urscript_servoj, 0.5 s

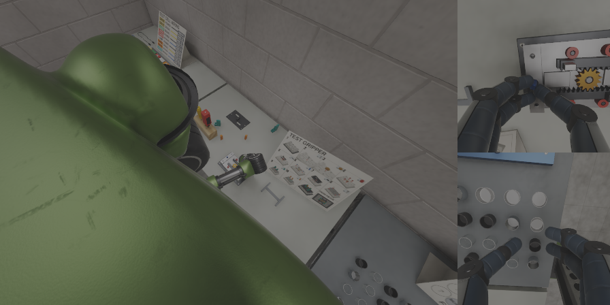R joints 78 18 89 41 -102 103, 250 -690 183, 0 0 -100, -99 -17 0, 30, tips 0 -24 146, 12 23 146, -12 23 146. L joints -16 -18 111 -34 -98 -89, 328 200 69, -7 -8 -99, 17 98 -9, 0, tips 0 8 145, 12 -9 147, -12 -4 145. Torso joints 766. Base. Camera 72 44 930, 29 33 -90, 75 -66 0
servoj([1.3650, 0.3157, 1.5529, 0.7123, -1.7761, 1.7932]) # right
rq_move(195) # right
set_thumb([0.000, -0.024, 0.146]) # right
set_index([0.012, 0.023, 0.146]) # right
set_middle([-0.012, 0.023, 0.146]) # right
servoj([-0.2731, -0.3212, 1.9348, -0.6001, -1.7060, -1.5509]) # left
rq_move(255) # left
set_thumb([0.000, 0.008, 0.145]) # left
set_index([0.012, -0.009, 0.147]) # left
set_middle([-0.012, -0.004, 0.145]) # left
set_torso([0.766])
set_base([0.000, 0.000, 0.0000])

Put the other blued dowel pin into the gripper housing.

servoj([1.3648, 0.3150, 1.5545, 0.7124, -1.7767, 1.7938]) # right
rq_move(193) # right
set_index([0.012, 0.023, 0.147]) # right
set_middle([-0.012, 0.023, 0.147]) # right
servoj([-0.2723, -0.3215, 1.9341, -0.5994, -1.7049, -1.5510]) # left
rq_move(239) # left
set_thumb([0.000, 0.014, 0.145]) # left
set_index([0.012, -0.015, 0.147]) # left
set_middle([-0.012, -0.011, 0.145]) # left
set_base([0.000, 0.000, -0.0003])
